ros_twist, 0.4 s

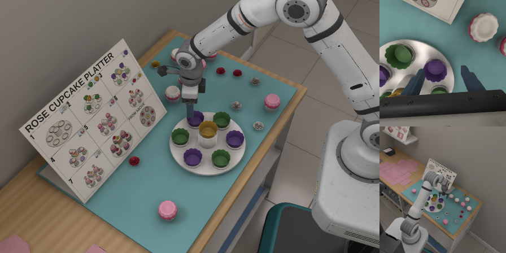R 604 -58 93, 0 -1 -100, 25 -97 1, 71. Camera 325 736 1096, 20 -56 -80, -95 -32 -1

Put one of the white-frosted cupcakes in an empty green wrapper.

twist: {linear: {x: 0.155, y: -0.122, z: 0.020}, angular: {x: 0.00, y: 0.01, z: 0.30}}
gripper: {position: 0.071}
